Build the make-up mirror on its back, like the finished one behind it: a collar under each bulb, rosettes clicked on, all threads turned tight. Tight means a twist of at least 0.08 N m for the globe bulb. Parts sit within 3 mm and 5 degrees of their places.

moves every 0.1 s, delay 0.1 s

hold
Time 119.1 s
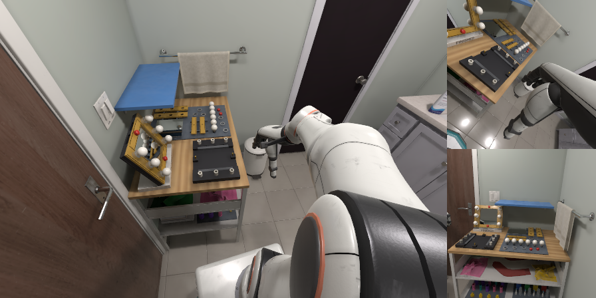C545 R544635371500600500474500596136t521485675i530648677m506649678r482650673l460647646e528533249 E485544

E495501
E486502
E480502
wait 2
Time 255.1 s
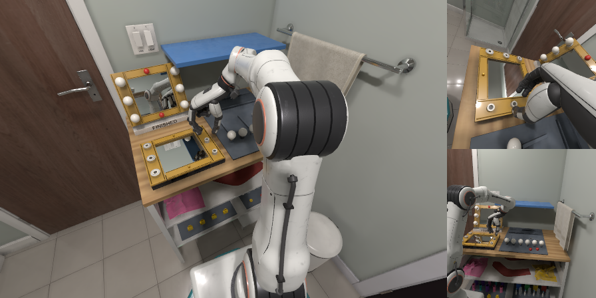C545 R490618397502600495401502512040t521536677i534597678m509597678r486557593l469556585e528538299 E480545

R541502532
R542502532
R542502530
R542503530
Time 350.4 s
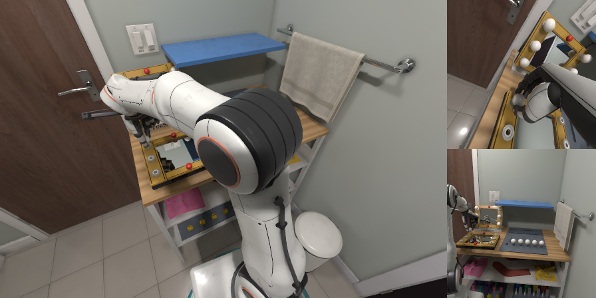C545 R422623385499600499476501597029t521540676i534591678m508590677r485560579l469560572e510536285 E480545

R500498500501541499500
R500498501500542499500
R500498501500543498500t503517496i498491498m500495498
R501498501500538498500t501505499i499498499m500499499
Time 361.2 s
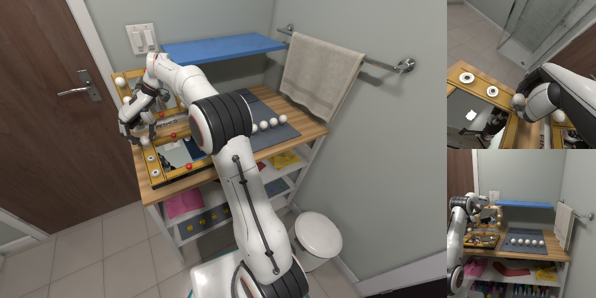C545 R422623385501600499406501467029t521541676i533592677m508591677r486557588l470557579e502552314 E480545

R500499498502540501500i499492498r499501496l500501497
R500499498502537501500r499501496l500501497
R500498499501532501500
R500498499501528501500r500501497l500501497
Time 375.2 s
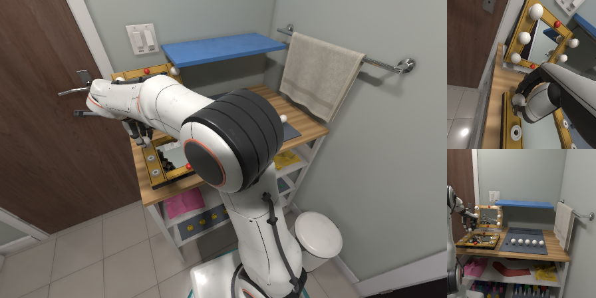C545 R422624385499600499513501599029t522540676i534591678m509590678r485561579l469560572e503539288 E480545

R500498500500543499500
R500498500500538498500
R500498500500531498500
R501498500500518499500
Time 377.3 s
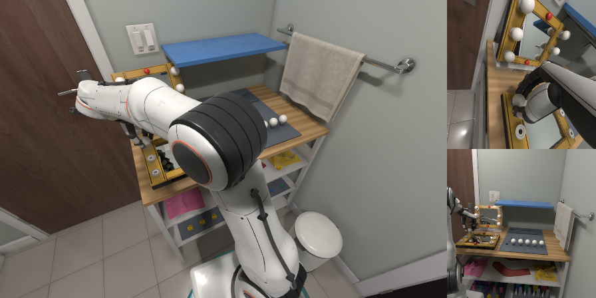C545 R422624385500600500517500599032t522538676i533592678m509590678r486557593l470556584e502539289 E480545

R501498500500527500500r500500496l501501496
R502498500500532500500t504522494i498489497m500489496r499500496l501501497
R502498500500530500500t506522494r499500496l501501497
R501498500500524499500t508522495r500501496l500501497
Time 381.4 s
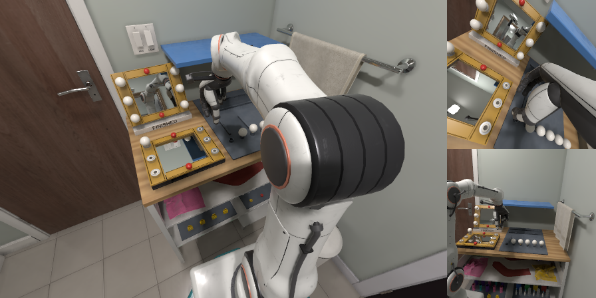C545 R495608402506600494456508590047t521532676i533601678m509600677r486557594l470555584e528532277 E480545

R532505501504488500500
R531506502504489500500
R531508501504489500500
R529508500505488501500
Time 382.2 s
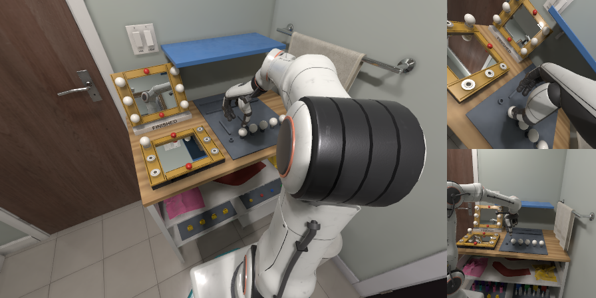C545 R519614404504599510429496570047t521532676i533601678m509600677r486557594l470555584e531532277 E480545

R514510500504492500500
R509508500503494500500
R505506499502496500500
R502505499501498500500
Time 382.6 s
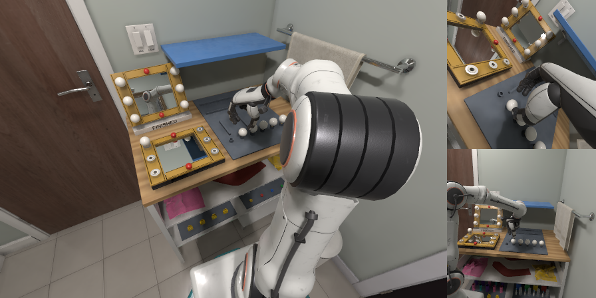C545 R524619405501599517421491561047t521532676i533601678m509600677r486557594l470555584e532533280 E480545

R501502499501499500500
hold
hold
hold
hold
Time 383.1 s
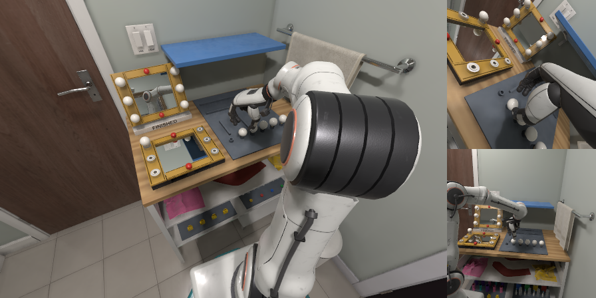C545 R524620405501598517421490560047t521532676i533601678m509600677r486557594l470555584e533533280 E480545

hold
hold
R499500500
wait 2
R500499499
hold
R500505500
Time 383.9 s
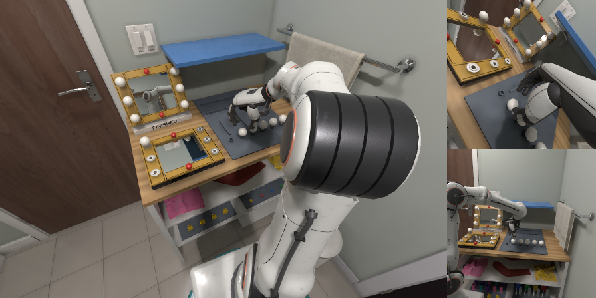C545 R524620405501598517421490560047t521532676i533601678m509600677r486557594l470555584e532533280 E480545

R501516503
R501521504
R501518504
R501514502
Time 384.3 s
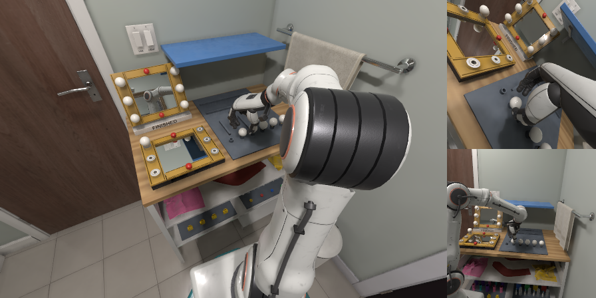C545 R524627407501599517421491560047t521532676i533601678m509600677r486557594l470555584e533534284 E480545

R500511501
R500508500
hold
hold
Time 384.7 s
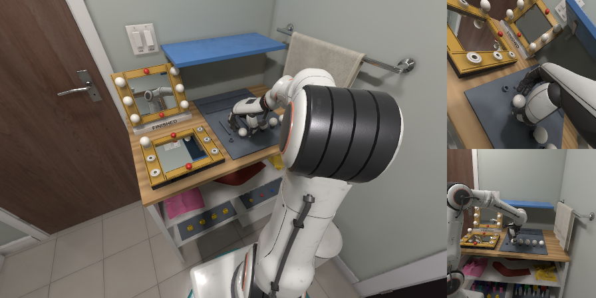C545 R524631407501598517421490560047t521532676i533601678m509600677r486557594l470555584e534534286 E480545

hold
Rt501505500i500496500m500495500
Rt501510500i500490500m500490500
Rt500510500i500489500m500489500
Rt500499500i500501500m500501500
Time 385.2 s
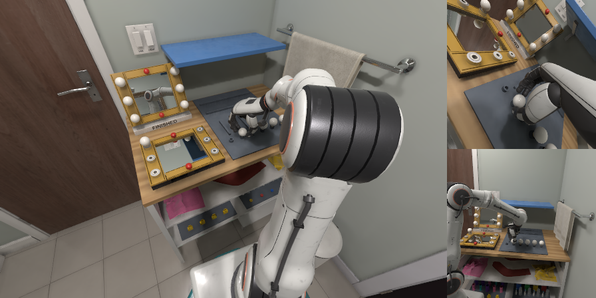C545 R524631407501598517421490560037t521537676i533596678m509595677r486557594l470555584e534534286 E480545

Rt500504499i500502500m500500499r500500498l500500499
Rt501510497i500499499m500497498r500500496l500500496
Rt501513497i499495499m500494498r500500496l501501496
Rt500510498r500500496l501501496
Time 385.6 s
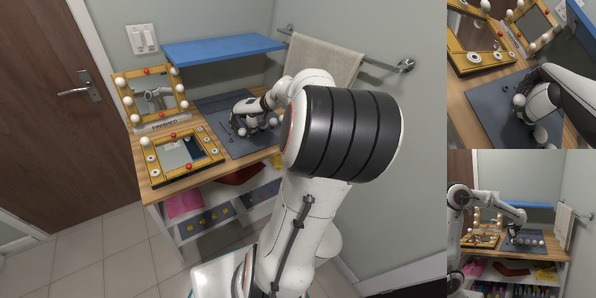C545 R524631407501598517421490560033t522540676i533594678m509595678r486557592l470555583e534534286 E480545

R500495499t500511498i499495499m499491498r500500496l501501496
R500489498t500509498i500496499m499492498r500500496
R500485497500499500500t500507498i500497499m500494498r499501496l500501497
R499486497500498500500r499501496l500501497
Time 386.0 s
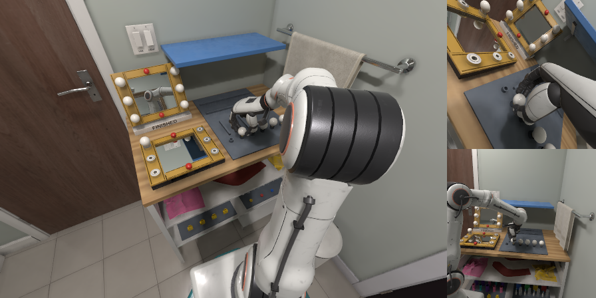C545 R524628407501598518420490560031t522541676i533592677m508594678r486557586l470557577e533534284 E480545

R495488496499496500500t499507498r500501496l500501497
R492490496499493499500i500498500r500501496l500501497
R486490494499490499500
R478489492499486499500t499509498r499502498l500501498
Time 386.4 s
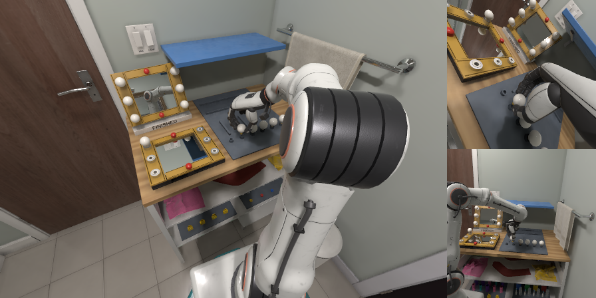C545 R522624405501599517417491555031t522540676i533592677m509593678r486558582l469558574e533534284 E480545

R471488490498484499500t499510498i500497499m500494498l500501499
R467489489497482499500t500512498m500493498r499502499
R464491488497481499500t500512497i499496499r500502499
R461492487497481499500t500513497m499491497
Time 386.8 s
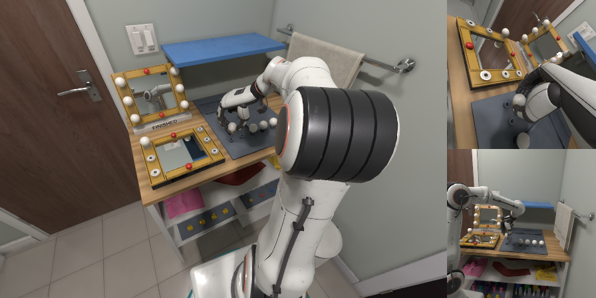C545 R511619401499599515406494534031t522540676i534592677m509594678r485560580l469560572e532534286 E480545

R460492486497482499500i499495499
R459492486497482499500
R459493486497481500500
R459494485497481500500
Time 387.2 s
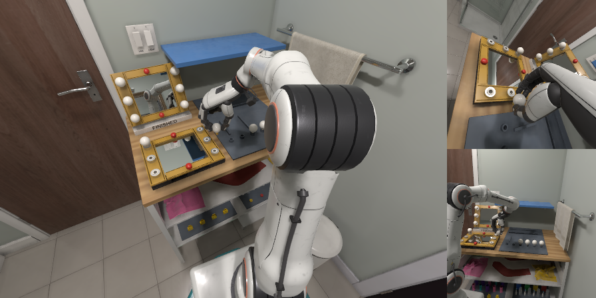C545 R491615395499599511400498503030t522541676i533592677m508593678r486561579l469560572e528535291 E480545

R459495485498481500500
R459495484498481500500
R459496484497481499500
R459496483497482499500
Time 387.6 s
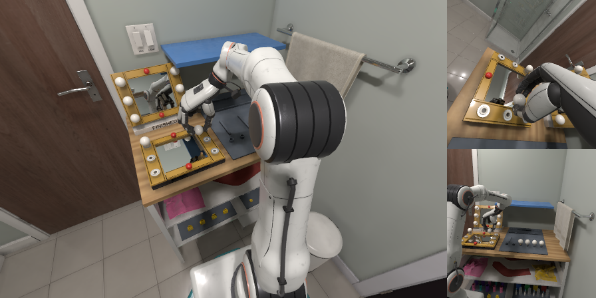C545 R476614389498600508402499478030t522541676i533592677m508593678r486561579l469560572e525537295 E480545

R459496483498482500500
R459496482498482500500
R459497482498482500500
R459498482498481500500
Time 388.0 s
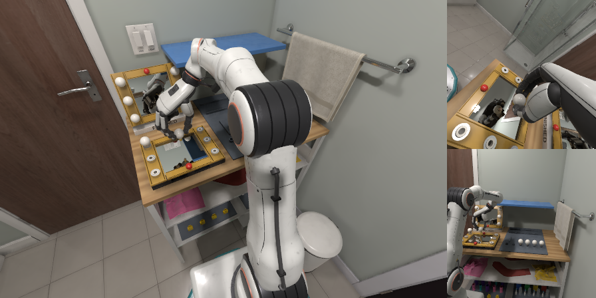C545 R455612380498600504414500448030t522541676i533592677m508593678r486561579l469560572e515541303 E480545

R461498482498482500500
R461499480498482499500
R465502482499483499500
R470504484499484500500t499513497
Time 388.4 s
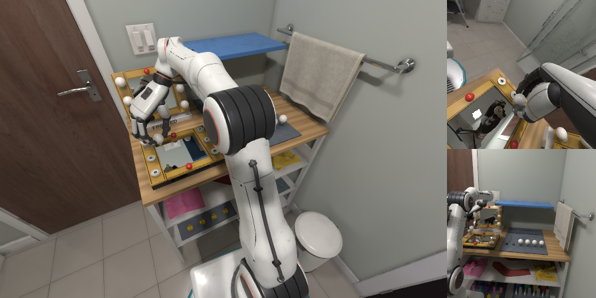C545 R439612373499600501430500429030t522541676i533592677m508593678r486561579l469560572e508545308 E480545

R477505488499486500500
R485506492499490500500
R492506495499493500500
R497504497499496500500
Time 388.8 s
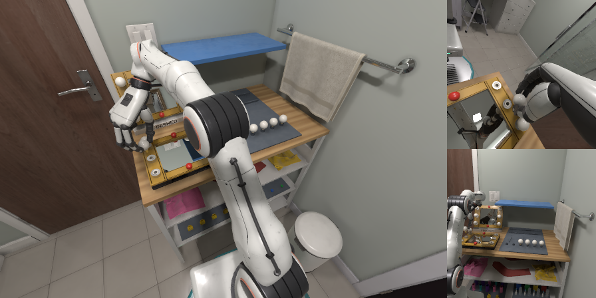C545 R428615367500600500447500415030t522541676i533592677m508593678r486561579l469560572e498552313 E480545

R499502499500498501500
R500501499500499501500
hold
hold
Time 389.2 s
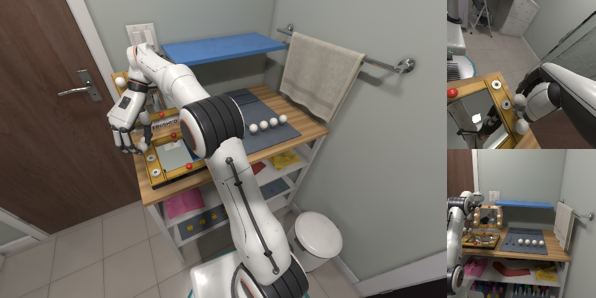C545 R427616367500600500450500413030t522541676i533592677m508593678r486561579l469560572e498553313 E480545

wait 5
R502499500
R503499500
hold
hold
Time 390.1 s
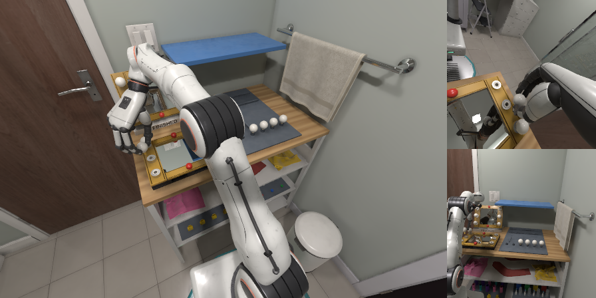C545 R427616367500600500450500413030t522541676i533592677m508593678r486561579l469560572e498552313 E480545

hold
R506500499499500500500
R511502499498500500500
R512503500498500501500
R509504500498500501500t498513497i500496499
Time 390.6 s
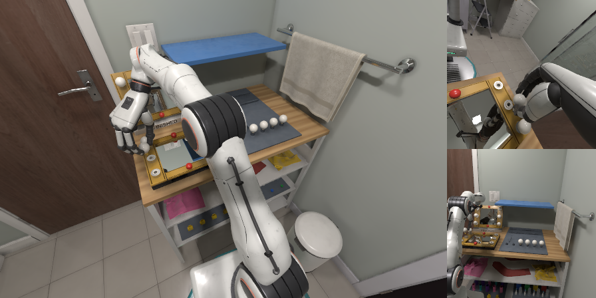C545 R430617367499600498450498413030t521541676i533592677m508593678r486561579l469560572e499552313 E480545

R506505500498500500500
R504505500498500500500
R502504500
R502503499
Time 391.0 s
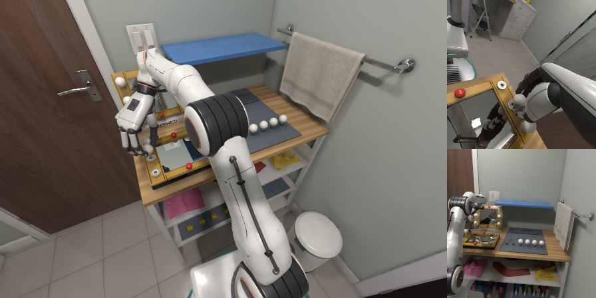C545 R432619367499600495450495413030t520541676i534591677m508593678r486561579l469560572e500552314 E480545

R501502499
R501502499
R501502499
R501503499
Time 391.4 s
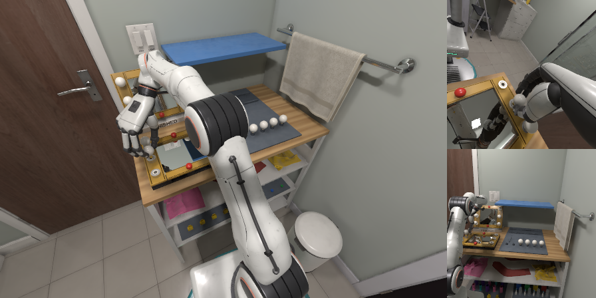C545 R432621367499600495450495413030t520541676i534591677m508593678r486561579l469560572e500552314 E480545

R501503500
R501503500
R502501500
R502500500
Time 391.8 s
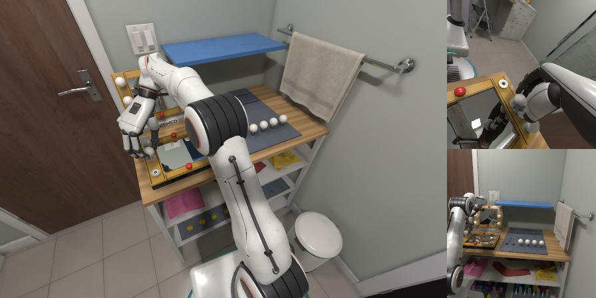C545 R432622367499600495450495413030t520541676i534591677m508594678r486561579l469560572e500552314 E480545

Rt501513497i499496499m501490496
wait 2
R502500499500507500500
R502500499500515500500
R503500499501519500500
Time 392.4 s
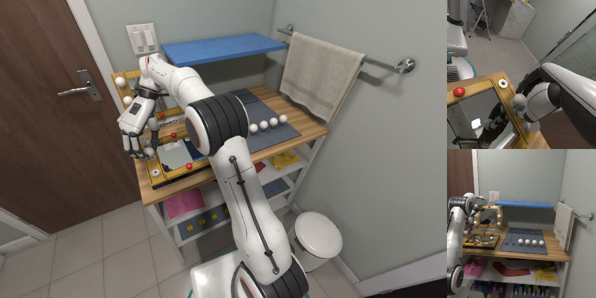C545 R432622367499600495444495417030t520541676i534591677m509594677r486561579l469560572e502550312 E480545

R503500500501519500500
R503500500500518501500
R503500500500518501500
R503500499501519500500
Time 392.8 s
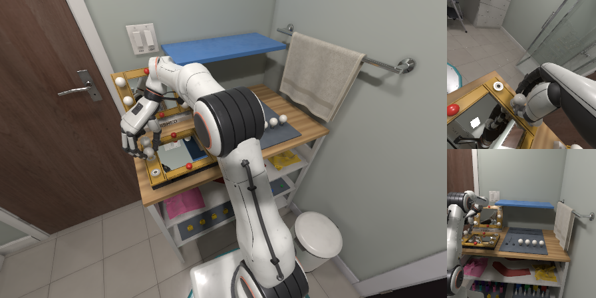C545 R432622367497600495424495436030t520541676i534592677m509594677r486561579l469560572e507544306 E480545

R502500499501519500500t502512497m499489497
R502500500501519501500
R503500500501519501500
R503500499501519500500
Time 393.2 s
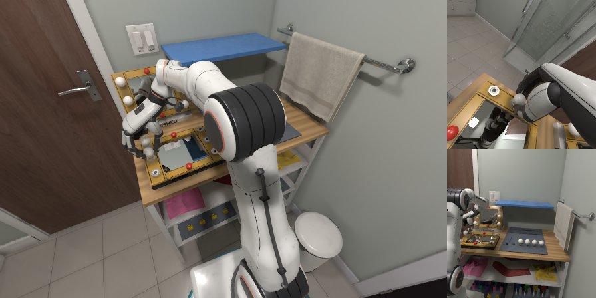C545 R432622367496600496409495460030t522541676i534592677m509594678r486561579l469560572e512539298 E480545

R503500499501517500500t500509498i499496500m500493498
R503500500501511500500t500503499i500499499m500497499
R503500500t500499500i500501500m500501500
Rt500498500
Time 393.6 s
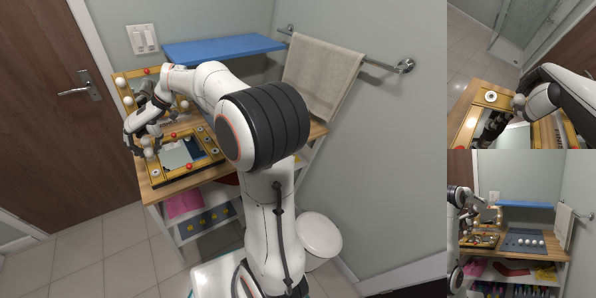C545 R432622367496600498402495479031t522541676i534593678m509595678r486561579l469560572e515537293 E480545

Rt500498500i500501500m500501500
Rt500497500i500502500m500501500
Rt500494500i500506500m500505500r500499502l500499502
Rt500493500i500508500m500506499
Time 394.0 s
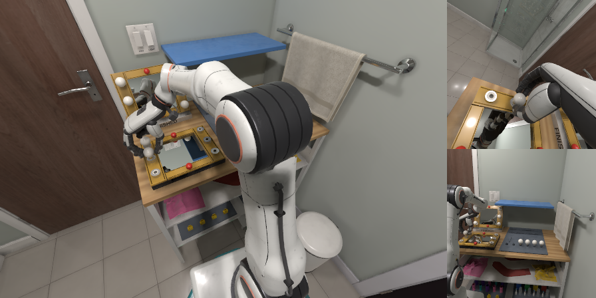C545 R432622367496600498402495479036t522539676i534595678m509597678r486561579l469560572e515537292 E480545

Ri500506500r500497508l501497507
Rt499497500i500502500m500501500r500498505l501498504
Ri500499500r500496506l501498507
R499498499501500499500r500497505l501499506
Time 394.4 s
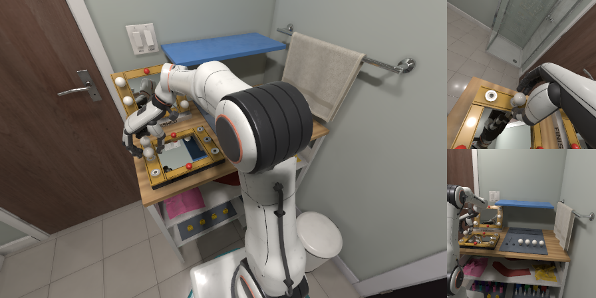C545 R432623367496600498402496479049t522532676i534602678m509603677r486558586l469557578e515537292 E480545

R498498499502500497500l501499506
R498498498r500500503l501500503
R500498499501500498500r500501502
R501499499
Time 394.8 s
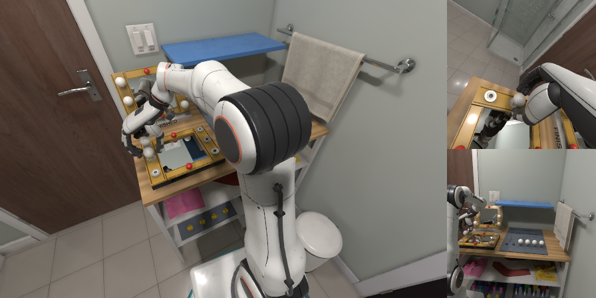C545 R431622367499600500402499479049t521532676i534601678m509602678r486555592l470555584e515537292 E480545

R500499499r500501502
hold
hold
hold
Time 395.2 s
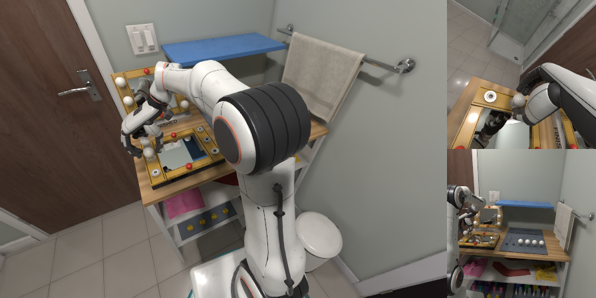C545 R431622367500600500402500479049t521532676i534601678m509602678r486557594l470556585e514537292 E480545

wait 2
R501499499500489500500
R501499499500478500500t500502500i500498500m500497500
R501499500500468500500i500499500m500499500
R501499499499463500500t501508499i499497500m500496499r500501497l500500497
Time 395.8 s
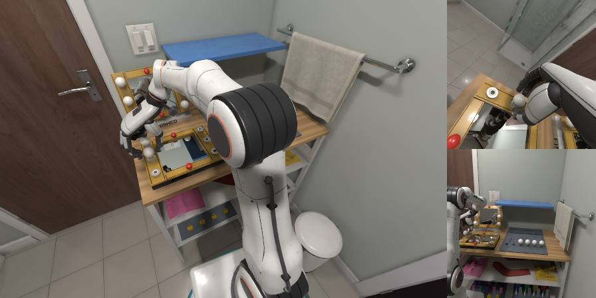C545 R431622366500600501409500458046t521532676i534600678m509600678r486557594l470556585e512539296 E480545

R500500500499466500500t500503500i500496500m500496500r500501500l500499500
R500500500499474499500t500507500i500491500m500491500l500500501
R500499499499485499500t499501501i500496501m500497501
R500499499499498499500t500507499i499498499m500498499r500500499l500501499
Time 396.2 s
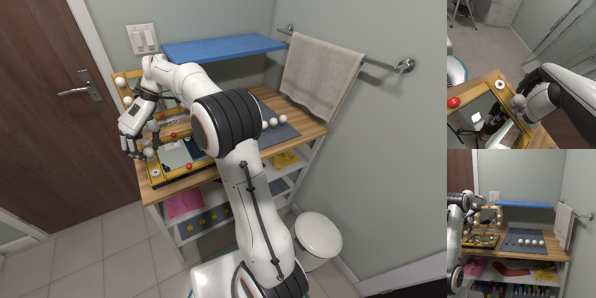C545 R431622366499600501438500422034t522538677i534593678m509594678r486557594l470555585e503547308 E480545

R501499499499513499500t501515496i499496498m500496497r500500496l501500496
R501499499499526500500t502521494i499493497m500492496l501501496
R501499498500537501500t502519495r500500496l501501496
R500498498501544501500t501519495i499492499m500491498r500500496l501501496
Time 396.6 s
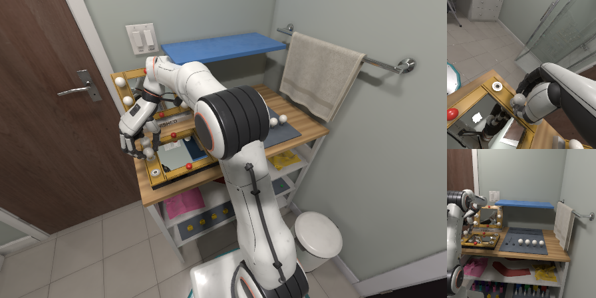C545 R431623366501600499415500448030t522541676i533592677m509593676r486557589l470557580e509542301 E480545

R500498498501544501500r499500496
R501498498501541501500r499501496l500501497
R501499499502539501500r500501496l500501497
R501499499502534500500r500501496l500501497
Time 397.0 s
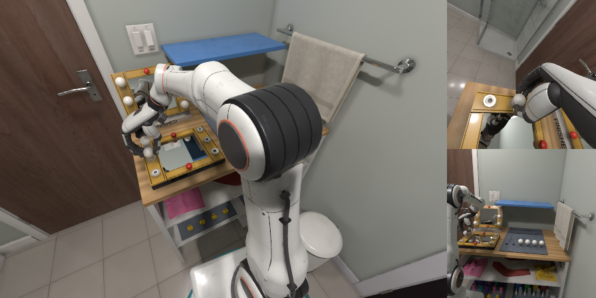C545 R431622367500600499400500508030t522541676i533591678m509593677r486558584l470558576e518535285 E480545

R501499499502529500500
R501499499501526500500i499493498r499501497l500501498
R501499499501525500500
R501499499502524500500
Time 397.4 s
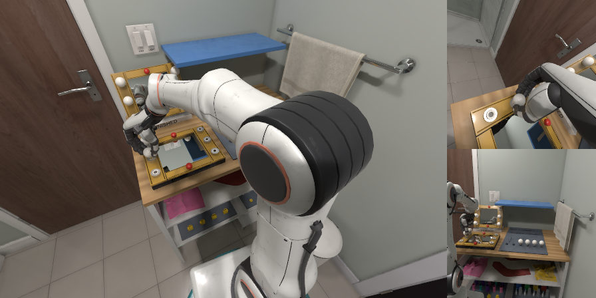C545 R431622367500600498410501544030t522541676i533591678m509593677r486559581l469559573e522533278 E480545

R501499499502523499500r500502499l500500499
R501499500501522499500
R501499500501522500500
R501499500501522500500
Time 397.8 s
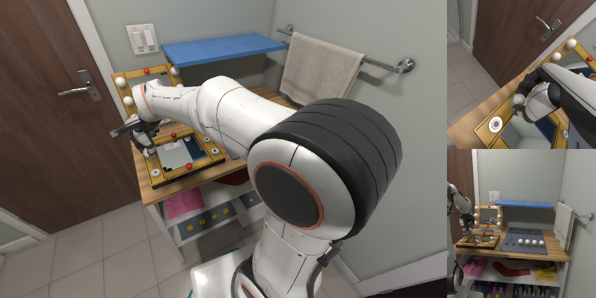C545 R431622367499600499434500575030t522541676i533592678m509593677r486560580l469559572e525532272 E480545

R501499500500523499500
R501499500500524499500
R501500500500524499500
R501499500500525499500
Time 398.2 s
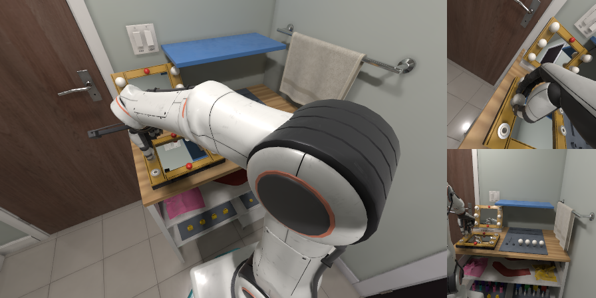C545 R431622367499600499465500594030t522541676i533592678m509593677r486560580l469559572e523532272 E480545

R501499500500530499500
R501499501501537499500
R501499501500543499500
R502499501500546499500
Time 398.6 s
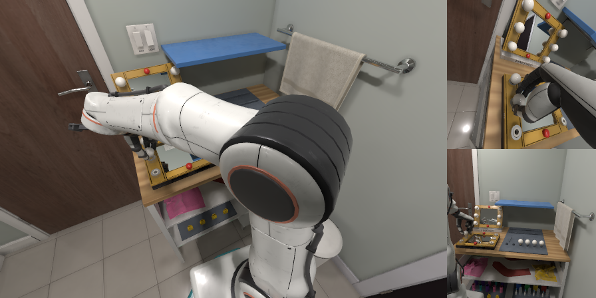C545 R431622367499600500519500598030t523541676i533592678m509593677r486560580l469559572e514534277 E480545

R502499501500548498500
R502499501499548498500
R502499501499546499500t499519495m499493497
R503499501499542499500t499509498i500497499m500497499
